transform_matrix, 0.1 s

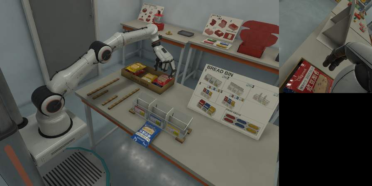R 802 -206 117, -1 1 -100, -1 -100 -1, 104, tips 21 4 177, 34 129 178, 9 129 178, -14 57 94, -31 56 85. Base. Camera -212 -718 723, 67 46 -59, 61 -79 7
matrix: 1.000 -0.010 -0.008 0.802 -0.010 -1.000 0.014 -0.206 -0.008 -0.014 -1.000 0.117; gripper: 0.104; thumb: 0.021 0.004 0.177; index: 0.034 0.129 0.178; middle: 0.009 0.129 0.178; ring: -0.014 0.057 0.094; little: -0.031 0.056 0.085
base: 0.000 0.000 0.000

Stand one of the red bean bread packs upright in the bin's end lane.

matrix: 1.000 -0.019 -0.003 0.805 -0.019 -1.000 0.007 -0.177 -0.003 -0.007 -1.000 0.101; middle: 0.009 0.130 0.178; little: -0.030 0.056 0.085
